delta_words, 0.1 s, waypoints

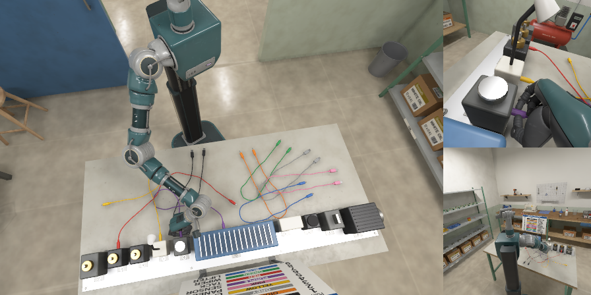R -170 1106 40, 3 92 -40, -100 0 -8, 0, tips 14 35 106, 19 57 108, 7 45 62, -10 43 56, -22 41 51. Base. Camera 1142, 1 92 39, 100 -1 0

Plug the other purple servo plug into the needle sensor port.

R away 1 ccw 1 open 3t499498500i500502500m500500500r500499501l500500500 B500500500
